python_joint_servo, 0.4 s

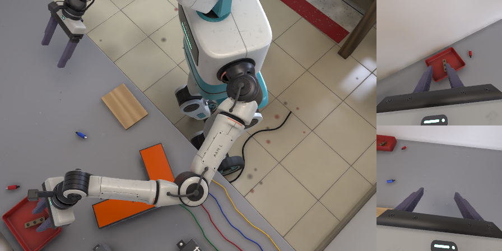R joints 91 52 -86 113 -117 63 47, 583 -165 133, 63 23 -74, 34 -94 0, 102. L joints 70 44 -51 72 -128 71 23, 719 384 120, 65 5 -76, 7 -100 -1, 44. Torso joints 354. Base. Camera 342 634 1222, -11 -35 -93, -96 29 0
right.servo_j([1.585, 0.916, -1.503, 1.968, -2.046, 1.091, 0.818])
right.gripper.move(0.102)
left.servo_j([1.225, 0.772, -0.894, 1.251, -2.238, 1.232, 0.407])
left.gripper.move(0.044)
torso.move(0.354)
base.move(0.000, 0.000, 0.000)

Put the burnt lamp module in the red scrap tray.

right.servo_j([1.585, 0.915, -1.504, 1.967, -2.046, 1.092, 0.819])
left.servo_j([1.197, 0.945, -0.840, 1.485, -2.156, 1.332, 0.450])
